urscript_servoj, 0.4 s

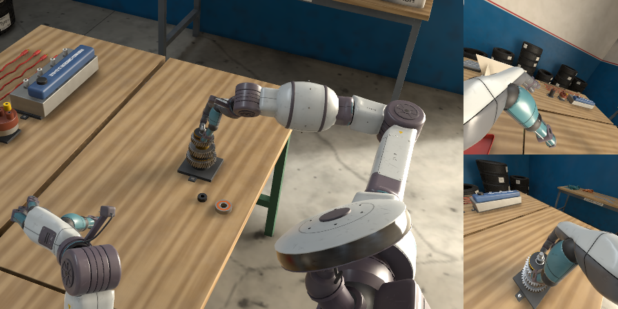R joints 105 101 -65 114 60 -67 94, 626 -687 152, 36 15 -92, 40 -92 1, 31, tips 24 23 153, 22 93 154, 9 56 79. L joints 95 23 -19 122 50 -88 80, 727 10 395, 20 -82 -53, -98 -13 -15, 119, tips 21 13 152, 30 -130 154, 6 -130 154. Torso joints 284. Camera 215 795 1293, 16 -76 -62, -96 -26 7
servoj([1.8337, 1.7703, -1.1396, 1.9819, 1.0392, -1.1740, 1.6425]) # right
rq_move(188) # right
set_thumb([0.024, 0.023, 0.153]) # right
set_index([0.022, 0.093, 0.154]) # right
set_middle([0.009, 0.056, 0.079]) # right
servoj([1.6529, 0.4005, -0.3329, 2.1297, 0.8762, -1.5296, 1.3993]) # left
rq_move(0) # left
set_thumb([0.021, 0.013, 0.152]) # left
set_index([0.030, -0.130, 0.154]) # left
set_middle([0.006, -0.130, 0.154]) # left
set_torso([0.284])

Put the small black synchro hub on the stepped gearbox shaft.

servoj([1.8362, 1.7804, -1.1329, 1.9852, 1.0505, -1.1763, 1.6331]) # right
rq_move(184) # right
set_thumb([0.024, 0.022, 0.153]) # right
set_index([0.022, 0.094, 0.154]) # right
set_middle([0.009, 0.055, 0.080]) # right
servoj([1.6528, 0.4009, -0.3325, 2.1305, 0.8764, -1.5298, 1.3996]) # left
